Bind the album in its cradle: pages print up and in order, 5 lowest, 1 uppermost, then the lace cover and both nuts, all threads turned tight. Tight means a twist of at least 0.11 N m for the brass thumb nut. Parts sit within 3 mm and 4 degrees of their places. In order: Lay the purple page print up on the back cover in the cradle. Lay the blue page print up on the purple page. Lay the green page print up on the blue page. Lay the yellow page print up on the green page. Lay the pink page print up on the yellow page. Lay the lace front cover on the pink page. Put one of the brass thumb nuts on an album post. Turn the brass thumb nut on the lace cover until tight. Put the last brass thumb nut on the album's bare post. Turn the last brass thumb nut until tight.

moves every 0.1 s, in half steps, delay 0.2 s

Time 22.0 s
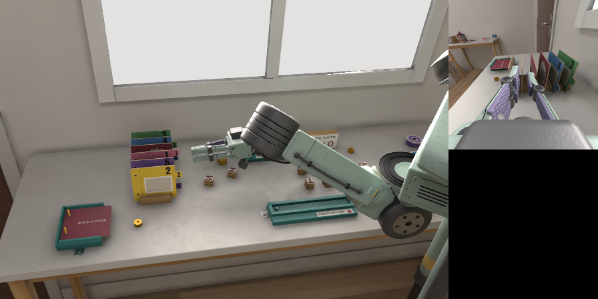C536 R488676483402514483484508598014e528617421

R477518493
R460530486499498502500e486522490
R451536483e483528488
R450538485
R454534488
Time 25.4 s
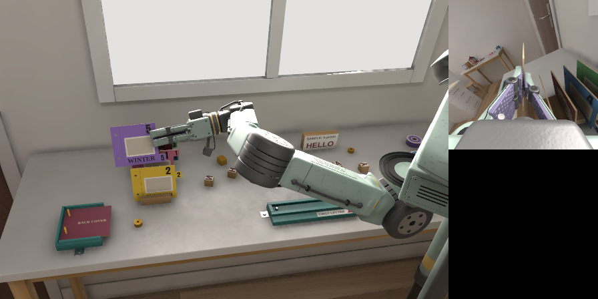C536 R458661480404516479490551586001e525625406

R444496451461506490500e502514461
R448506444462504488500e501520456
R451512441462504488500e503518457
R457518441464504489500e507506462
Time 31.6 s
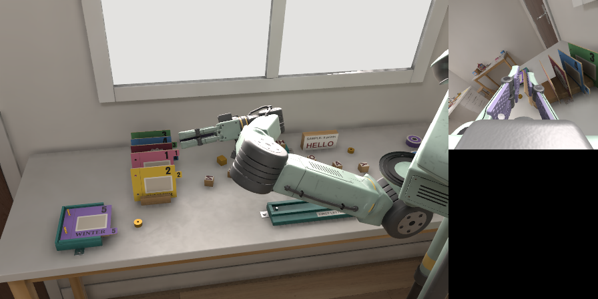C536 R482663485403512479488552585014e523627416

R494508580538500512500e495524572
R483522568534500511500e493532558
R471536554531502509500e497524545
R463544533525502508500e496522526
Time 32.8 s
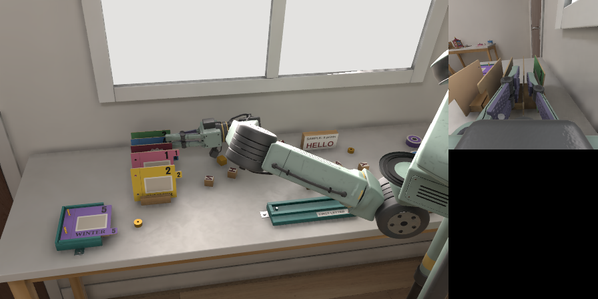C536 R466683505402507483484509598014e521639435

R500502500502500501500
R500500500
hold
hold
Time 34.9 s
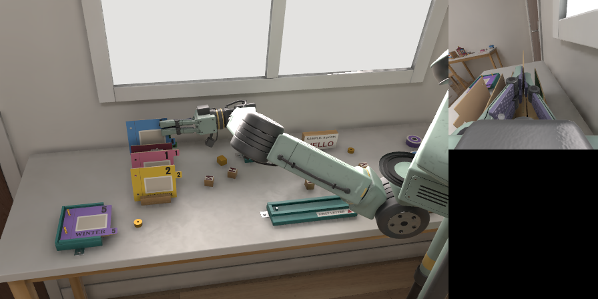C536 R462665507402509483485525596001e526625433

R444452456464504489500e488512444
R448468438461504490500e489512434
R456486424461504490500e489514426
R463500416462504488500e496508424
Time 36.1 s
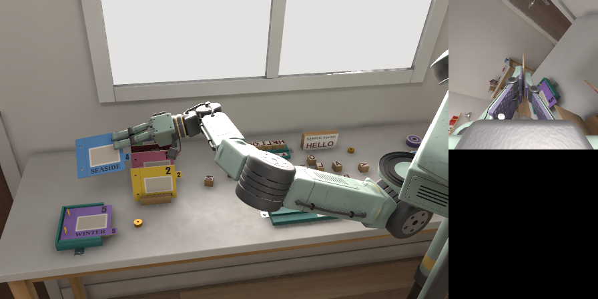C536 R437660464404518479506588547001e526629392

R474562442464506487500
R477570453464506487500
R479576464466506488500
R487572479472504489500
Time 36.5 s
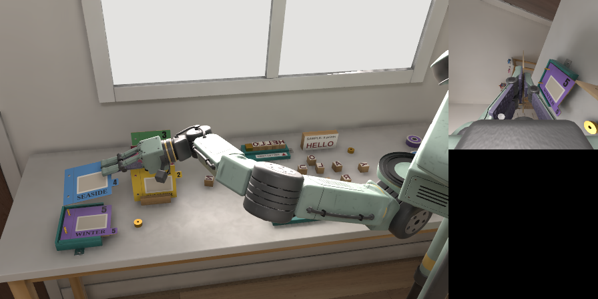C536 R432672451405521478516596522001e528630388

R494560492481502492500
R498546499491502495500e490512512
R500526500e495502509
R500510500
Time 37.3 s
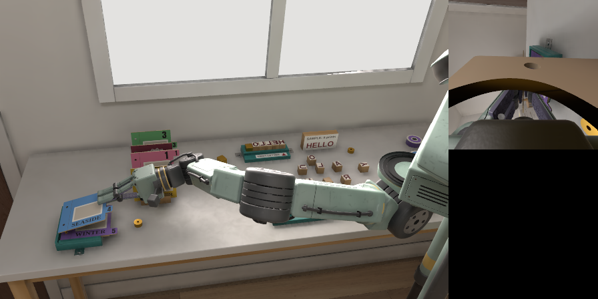C536 R429688447405523477523597504001e525632390

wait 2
R500502500499500502500
R500506500
R500510500
R500512500
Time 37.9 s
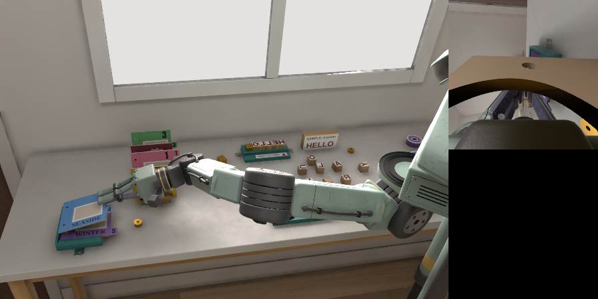C536 R429689447405523477522597504001e525633390

R500512500
R500512500
R500512500
R500512500
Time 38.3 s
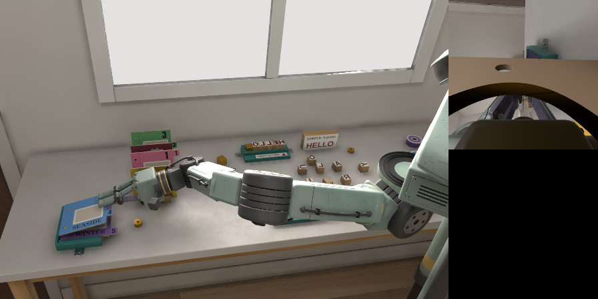C536 R429691447405522477522597504001e524634391

R498512499
R498510499
hold
hold
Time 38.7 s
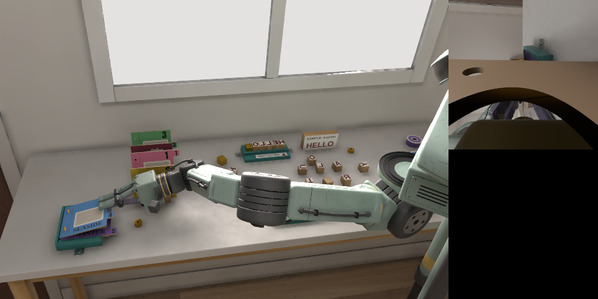C536 R429693447405522477522597504001e524636391

hold
R500500500499500502510
R500500500499500502508
hold
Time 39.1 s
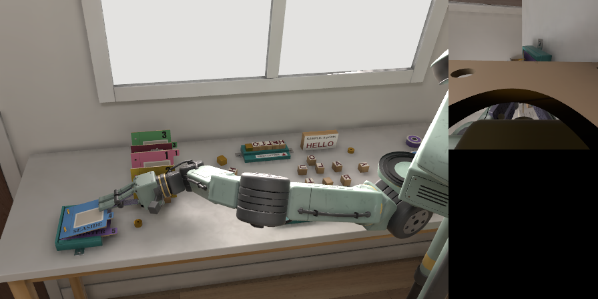C536 R429694447405522477522598504004e524636391

hold
R504500499
R514500502
R526500504
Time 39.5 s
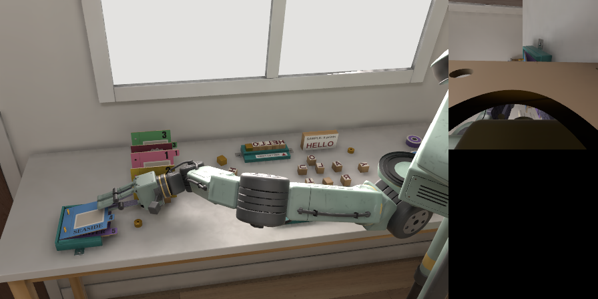C536 R429694447405522477521598504014e524636391

R539500508
R550496507502500501500
R562490509511498504500
R571480507521496506500e511494476
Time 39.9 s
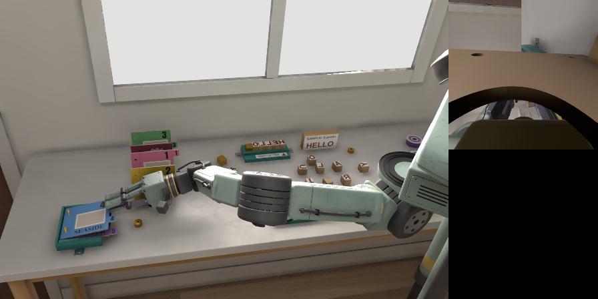C536 R437694448405522478521598504014e525634390

R571464507529494509500e515490473
R564448509534494511500e516488474
R557436518538492512500e512488481
R548436529538492512500e505496491
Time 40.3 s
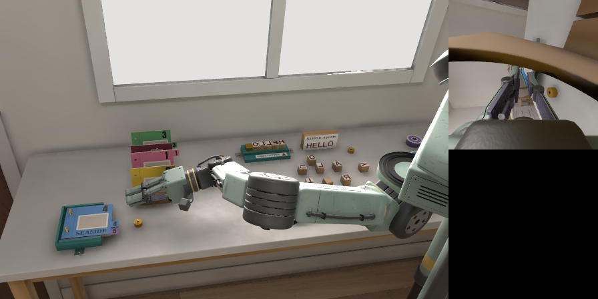C536 R451687450404521479516596523014e528631385

R538436541538492512500e498498508
R532436552538494512500e492504519
R529440561536494511500e484508531
R525444568536494511500e479512542
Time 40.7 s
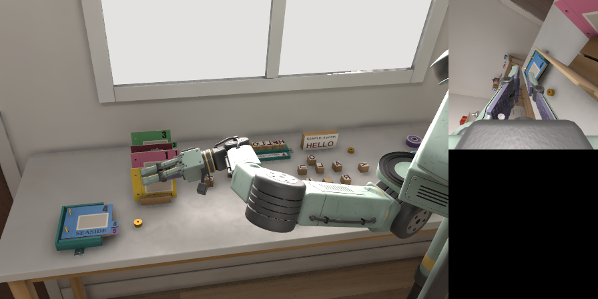C536 R460674457404519480507587549014e528631385

R521450575536494511500e475512553
R517452581538494512500e474514563
R515460586536494511500e474516572
R514466592536496511500e483498583
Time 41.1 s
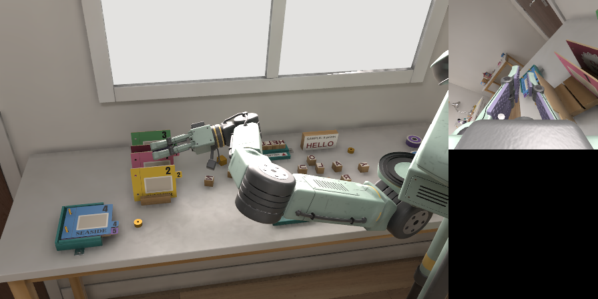C536 R464663472404518480499571570014e523634396

R513474596536496511500e489492591
R510480597538496512500e494494596
R508492599538496512500e497498597
R506502596538496512500e500502594
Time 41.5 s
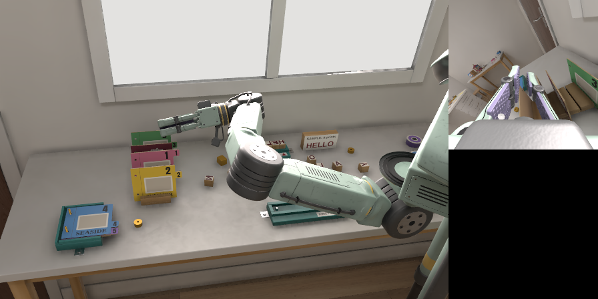C536 R467657491403516481491550586014e521633414

R507516594539496510500e505504592
R503532580535498509500e509504580
R501546565533498508500e507512565
R498558541529498509500e504514547
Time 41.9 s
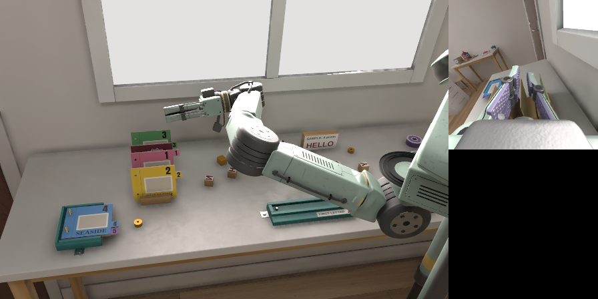C536 R468660510403514482485525596014e522634433

R493574517519500506500e500520527
R491580501511502504500e499514516
R492584493e498518514
R494572494e496520511
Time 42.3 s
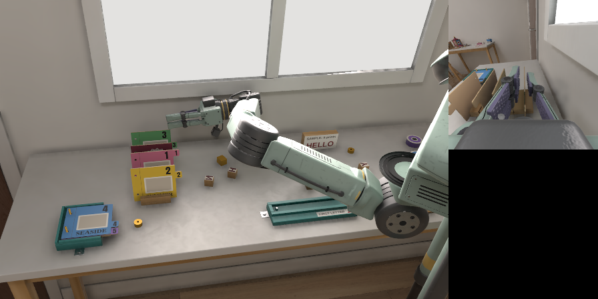C536 R467674515402512483484509598014e522638440

R495562494501500498500e500512513
R497544495e504500514
R501524496
hold
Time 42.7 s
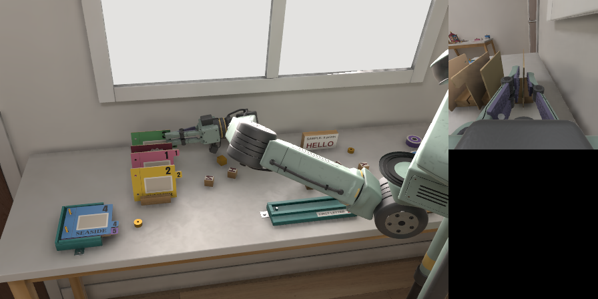C536 R466687514402512483484508598014e522640443

R500502500
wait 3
R500500500
R499502502
R499502502499500498500
hold
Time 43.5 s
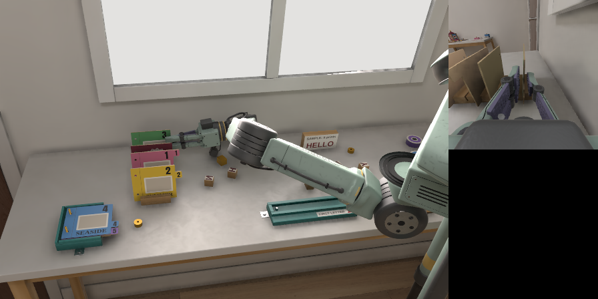C536 R466688514402512483484508598014e522640444

R500500500
hold
hold
R500500500500498500486
hold
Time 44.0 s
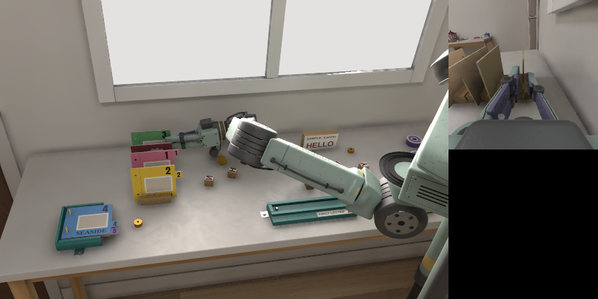C536 R466688514402513483484509598014e522640444

R500500500500500500500
hold
R500500500
hold
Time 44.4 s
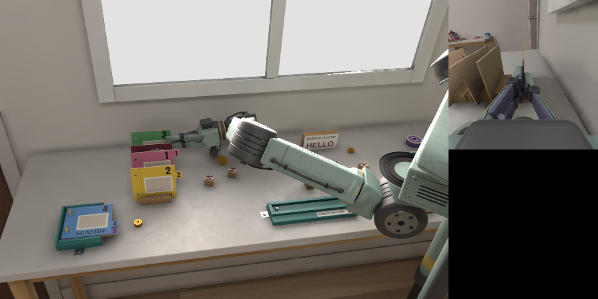C536 R466688514402514483484509598002e522640444

hold
hold
R500490500
R499474502
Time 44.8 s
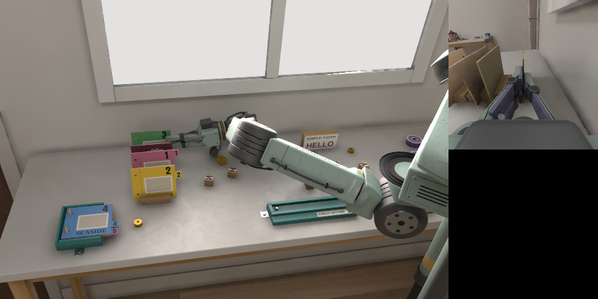C536 R466688514402514483484509598001e522640444

R498450501494500498500
R496428499487500496500
R488412490477502493500
R480406475469502493500e517438465
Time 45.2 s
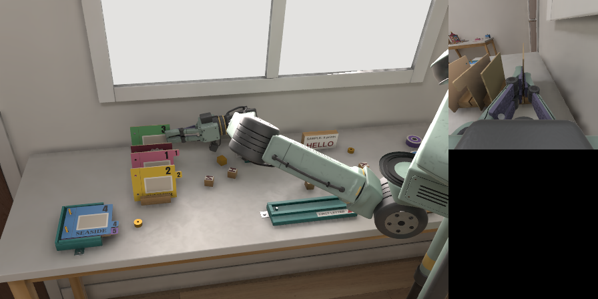C536 R466679514403514482484514598001e524634443

R471408458463502491500e508454448
R467424444461502490500e499474435
R462442434461504490500e490494424
R458456426461504490500e490500422
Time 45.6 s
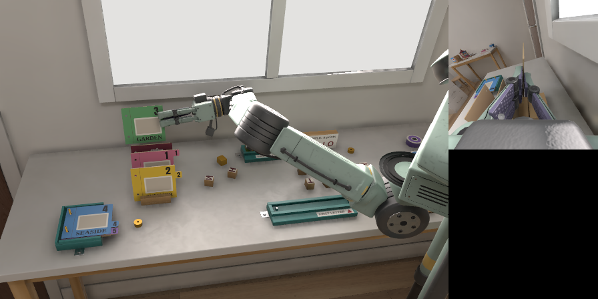C536 R461661507403516480487538592001e526625433

R456468420462502488500e491506420
R458480418461502490500e498502426
R459492414461504490500e498508426
R460502412462504488500e502508425
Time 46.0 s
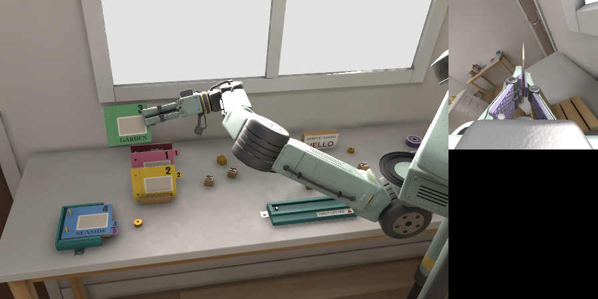C536 R452654491404518478493562578001e524625417

R460514411462504488500e500518425
R462522411462504488500e505512430
R465530416464504489500e512500441
R465536416464504487500e515494450
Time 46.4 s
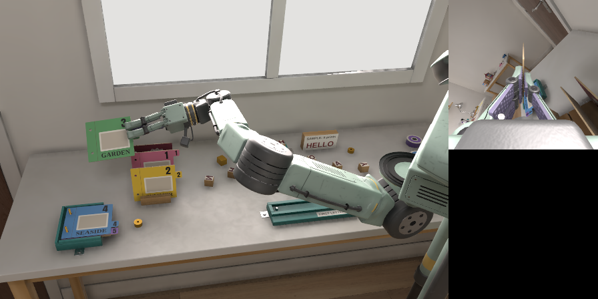C536 R444656473405519476501581559001e524627402

R468546421462504486500
R470552422462504486500
R473558431462504486500
R476564436463506484500
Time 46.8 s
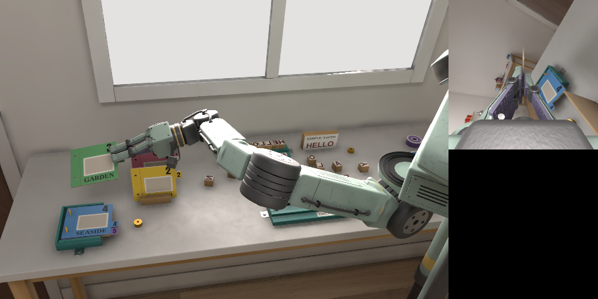C536 R437665457406520474510593535001e527626393

R480570450465506485500
R483572459468504488500e494520494
R491568476476504490500e487526500
R495556490485502493500
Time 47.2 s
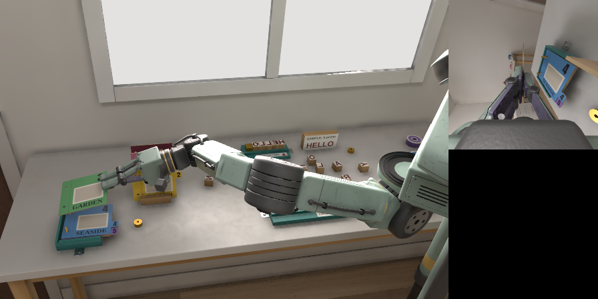C536 R432679446407522472520597511001e527628390

R501536498493502496500
R502520501
R499508502500500500500
hold
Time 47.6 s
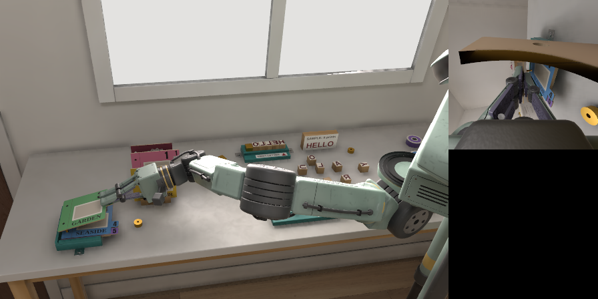C536 R432687444407523471523597503001e526631391

hold
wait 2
R502504501499500502500
R502506501
R502510501499500502500
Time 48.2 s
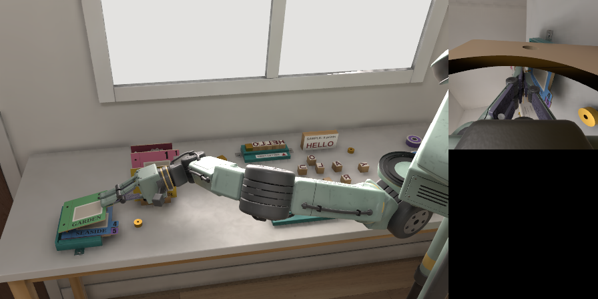C536 R431688445407523471523597504001e525632391

R501512498
R501514498
R498512499
R498514499
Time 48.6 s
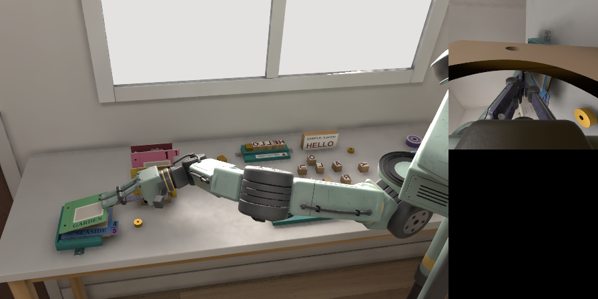C536 R432690445407522471522598503001e525633392

R500500500500500500500
R500498500501500498500
R498494499
hold
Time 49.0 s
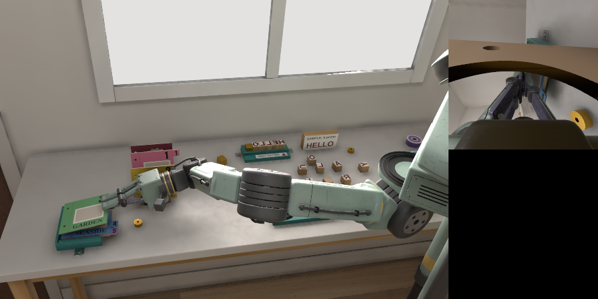C536 R432691445406520471520598503001e524633392

hold
hold
R500490500501500498500
R500484500
R500484500
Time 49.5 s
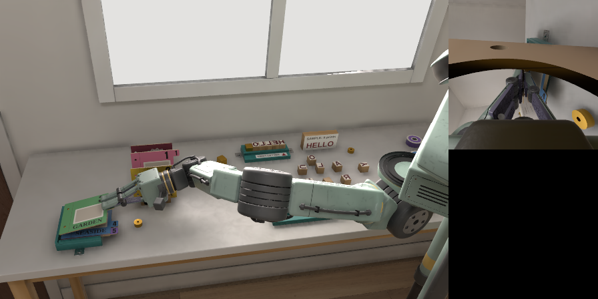C536 R432690445407521471521598504001e525633392

R500492500
R498496499
hold
hold
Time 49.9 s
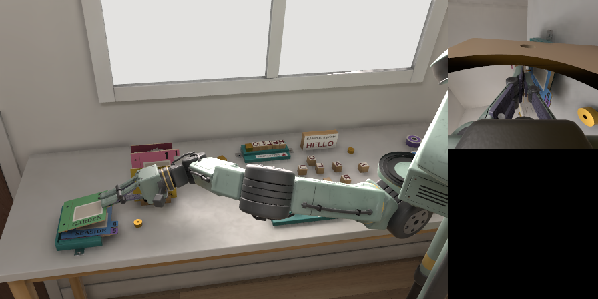C536 R432687445407522471522598504001e525631391

hold
R502502501
R502506501
R502510501
R500512500
R500512500
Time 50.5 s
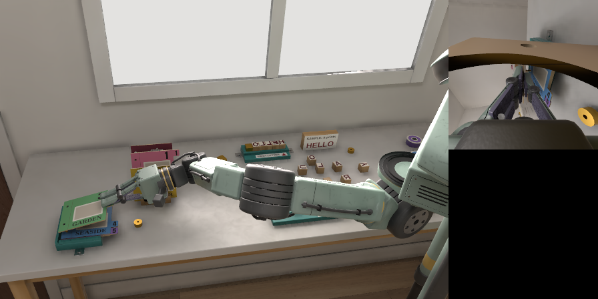C536 R432688445407522471522598504001e525632392

R500512500
R498512499
R498512499
R498510499
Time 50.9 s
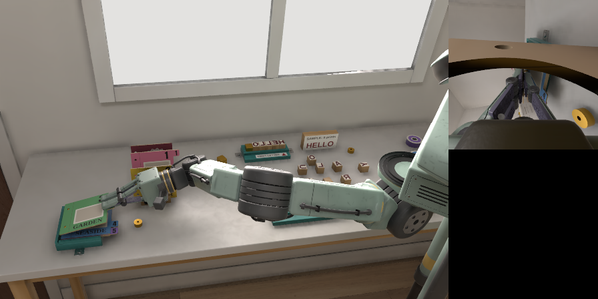C536 R432691445407522471522598504001e524633392

R498506499
hold
hold
hold
